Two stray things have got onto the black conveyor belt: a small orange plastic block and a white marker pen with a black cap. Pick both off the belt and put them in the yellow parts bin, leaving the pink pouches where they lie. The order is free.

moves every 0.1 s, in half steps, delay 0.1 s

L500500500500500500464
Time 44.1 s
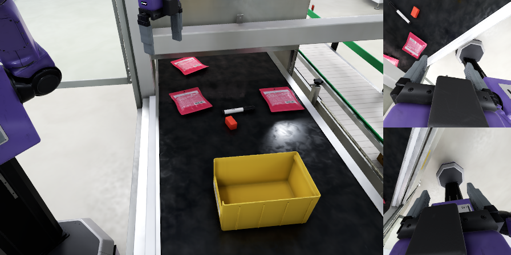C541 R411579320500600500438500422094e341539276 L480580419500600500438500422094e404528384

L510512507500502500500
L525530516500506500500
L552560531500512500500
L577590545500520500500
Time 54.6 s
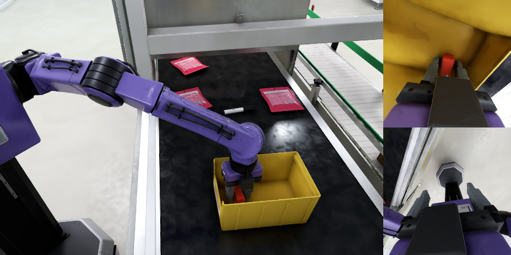C541 R411579320500600500438500422094e341539276 L530669364500600500402500478042e454580376

hold
hold
L500498500
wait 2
L498472500
L498440500
L500394502e478440497
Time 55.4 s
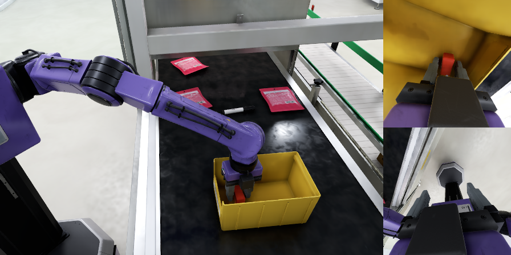C541 R411579320500600500438500422094e341539276 L530666364500600500402500478042e453578376

L497360510500498500500
L498340524500492498500
L499340546502482496500
L500376588502464494500
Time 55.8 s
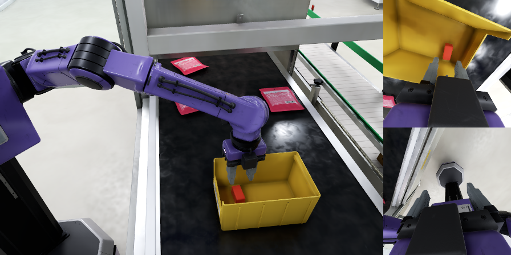C541 R411579320500600500438500422094e341539276 L530644367501600500403501475042e449566377

L498420626501446490505e476430527
L496466660501432488500e480446527
L495494674499426486500e488460525
L492510680497422486500e496470530
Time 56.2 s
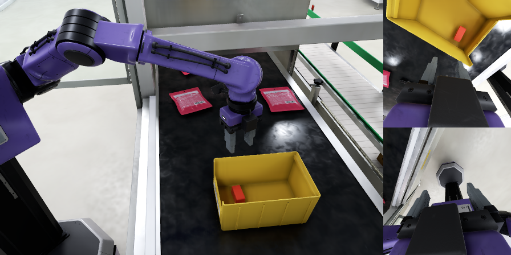C541 R411579320500600500438500422094e341539276 L530635388507600501415506447047e446556381

L490516680497422484500e504478536
L488522682495422484500e509486543
L486522681495422484500e515492549
L486524681493422484500e520496555
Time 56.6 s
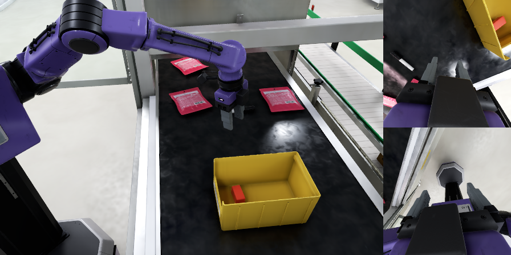C541 R411579320500600500438500422094e341539276 L529637415515599503445510417047e447553387

L489526680491422483500e526502564
L490530680489422481500e531508574
L495538678487422481500e535518582
L503552673487424481500e540534591
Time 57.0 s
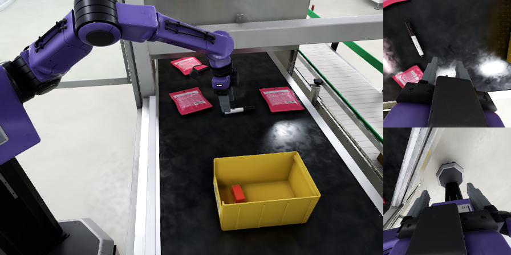C541 R411579320500600500438500422094e341539276 L527642442522597504483508402047e451554398

L512566659485428481500e542550593
L524578624489442485500
L531582586493458490500
L527562546
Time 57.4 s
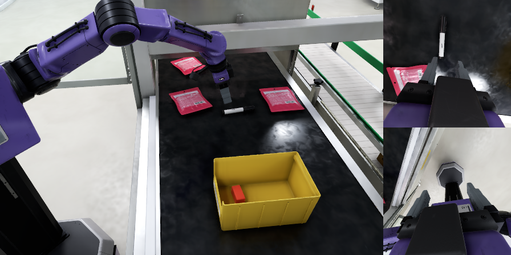C541 R411579320500600500438500422094e341539276 L530653463528596506517501401047e458562411

L517536519498490496500
L508514505
hold
L502500500500500498500
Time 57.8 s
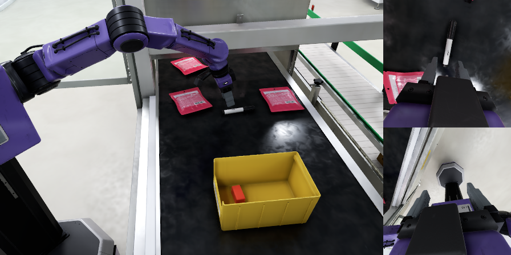C541 R411579320500600500438500422094e341539276 L532657466529596506522500402047e460566414

hold
R500500500
L504502500
L516518503
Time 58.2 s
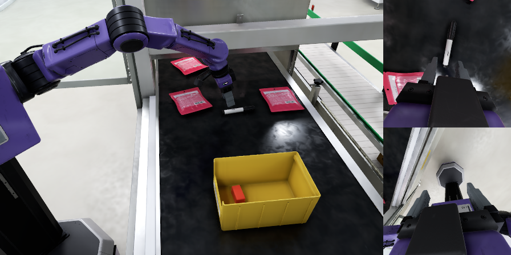C541 R411579320500600500438500422094e341539276 L532657466529595507522500402047e460566414

L534538506
L549560511
L559570514
L553564513
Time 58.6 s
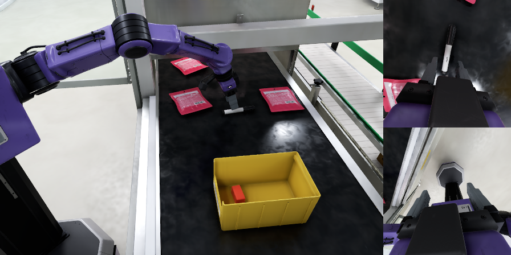C541 R411579320500600500438500422094e341539276 L538664467529596507522500402047e462575418

L541548511
L526528506
hold
hold
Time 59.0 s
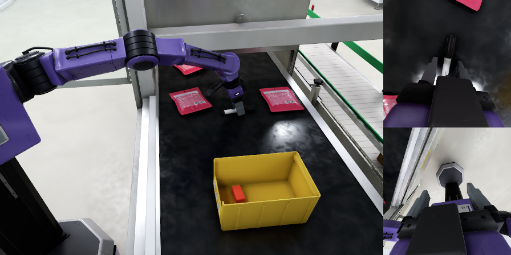C541 R411579320500600500438500422094e341539276 L544671469529595507522500402047e464584422

L502500500500500498460
L500500500500500500460
L500500500500500500464
hold
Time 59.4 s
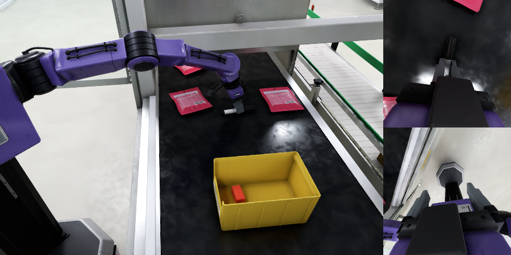C541 R411579320500600500438500422094e341539276 L544671469529595507522500402016e464584422

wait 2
L494482498
L490462495
L487432481498500500500
L484410463e489426457
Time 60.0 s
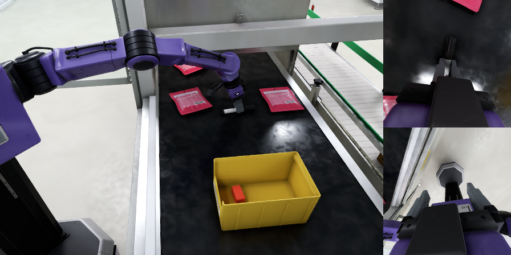C541 R411579320500600500438500422094e341539276 L543668468529595506522500402016e463580421

L485400429494502502500e482418439
L485400397492502501500
L488410369490504501500
L490420351490504501500
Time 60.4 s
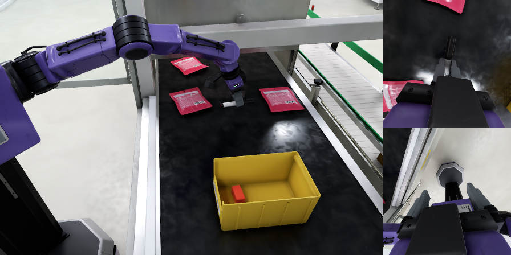C541 R411579320500600500438500422094e341539276 L541654458530595503521497402016e460567411

L490434341490504501500
L491442335488504501500e461450413
L493450331488504503500
L493454329488504503500
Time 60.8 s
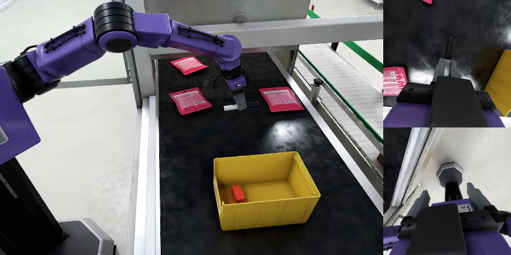C541 R411579320500600500438500422094e341539276 L540643434530596498519492402016e454558397

L495456329488506501500
L493458329488506501500
L493460329490506501500e460484433
L495462329490504501500e464492436
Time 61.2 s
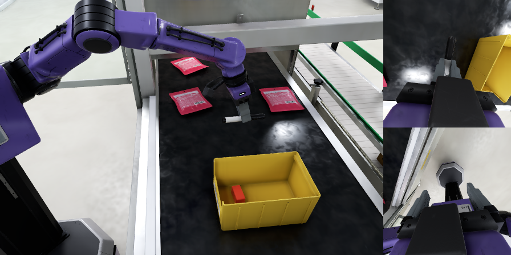C541 R411579320500600500438500422094e341539276 L539637409529595491517486402016e448554387

L497468327490504501500e468502438
L497474327488504501500e472506444
L499484326488504499500e477514448
L499494330488504499500e485522455
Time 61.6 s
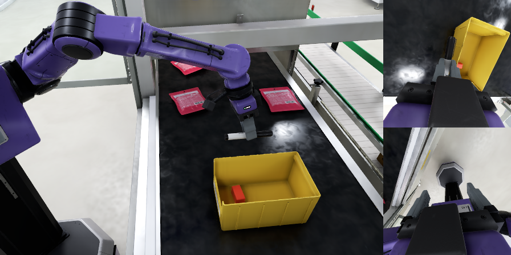C541 R411579320500600500438500422094e341538276 L538632383528595486515481403016e443555378

L502506350490504499500e492528461
L502512378492504499500e498530470
L503512422
L501508456496502500500
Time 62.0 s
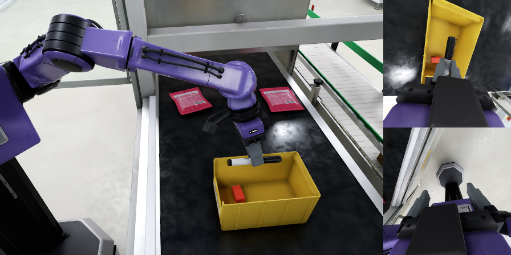C541 R411579320500600500438500422094e341539276 L539633360528594481513477404016e442559372

hold
hold
hold
hold
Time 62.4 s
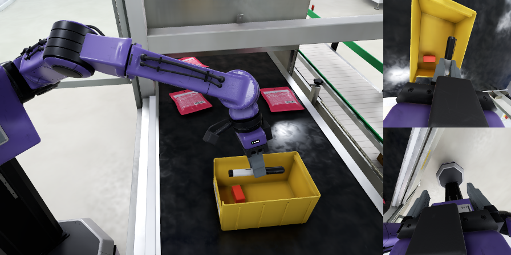C541 R411579320500600500438500422094e341539276 L539633357528594480512476404016e442560372

L504522500
L508548499
L512580497
L518604493
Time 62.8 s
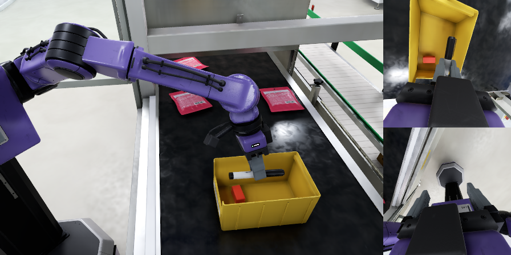C541 R411579320500600500438500422094e341539276 L540638356527594480512476404016e444563372

L520620493498500500500
L520624493e536580500
L518614493
L516600493
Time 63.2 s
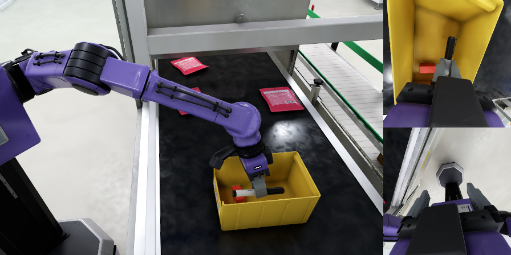C541 R411579320500600500438500422094e341539276 L543657355527594479512475404016e450574372

L512578495
L508558497500500498517
L504536498
hold
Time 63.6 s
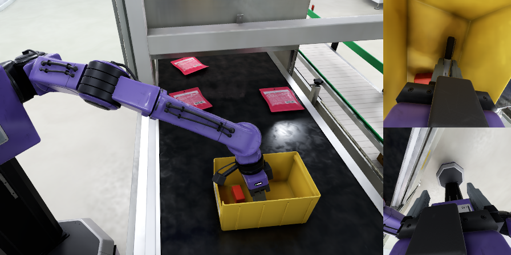C541 R411579320500600500438500422094e341539276 L544667354528594479512475404033e453582373

hold
hold
hold
L498472500500502500500
L492442501
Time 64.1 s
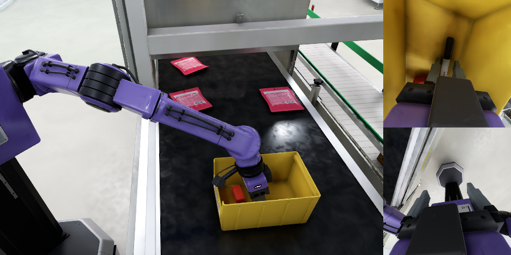C541 R411579320500600500438500422094e341539276 L544668354528594479512475404033e453582373

L486398505
L477370509e464410492
L475348510500500502500e458406495
L471340512500500502540e452406497
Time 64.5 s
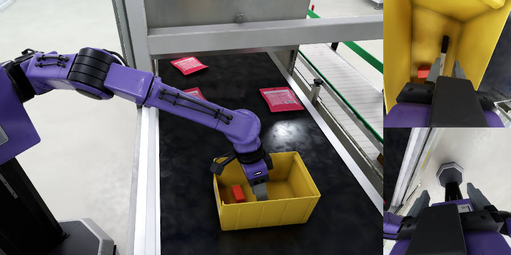C541 R411579320500600500438500422094e341539276 L542651355528594479511475404033e448570372

L465338516500500502540
L457344519502500502540
L451362521502500502529
L451386519
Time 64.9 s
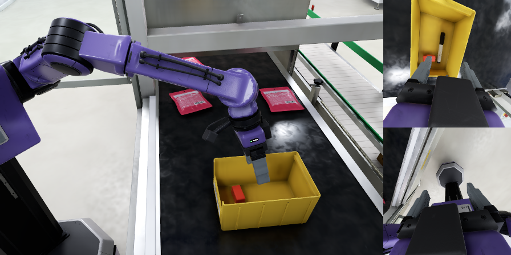C541 R411579320500600500438500422094e341539276 L536627357528594479511475404094e440555373

L463426516
hold
L492484505
L498496502500500500500
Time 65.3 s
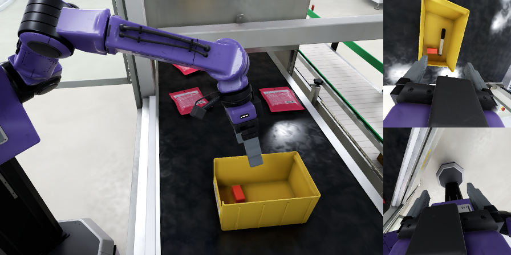C541 R411579320500600500438500422094e341539276 L532618359527594479511475404094e435549373

hold
hold
hold
hold
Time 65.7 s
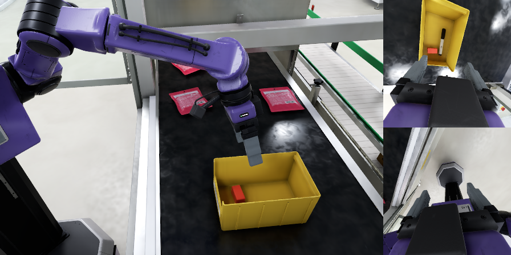C541 R411579320500600500438500422094e341539276 L532618359527594479511475404094e434549373

hold
hold
hold
hold
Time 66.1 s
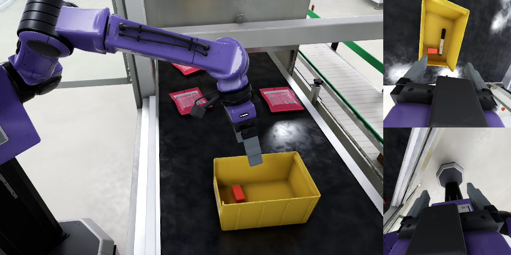C541 R411579320500600500438500422094e341539276 L532618359527594479511475404094e434549373

hold
hold
hold
hold
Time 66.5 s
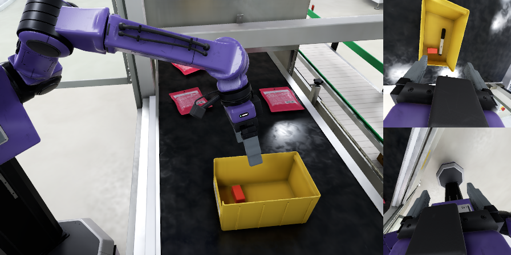C541 R411579320500600500438500422094e341539276 L532618359527594479511475404094e434549373

done
